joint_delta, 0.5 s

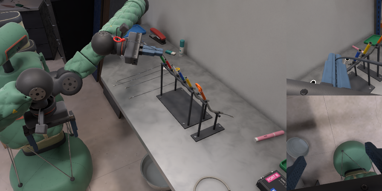R joints 106 13 -66 94 109 -115 89, 630 116 136, 0 0 -100, 0 -100 0, 110. L joints 17 123 16 133 54 -99 64, 518 542 267, 55 82 -13, 71 -54 -44, 0. Torso joints 264. Camera 1206 145 710, -70 33 -63, 45 89 -3

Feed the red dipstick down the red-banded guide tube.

R500501500500500500500500 L514465491495523499512530
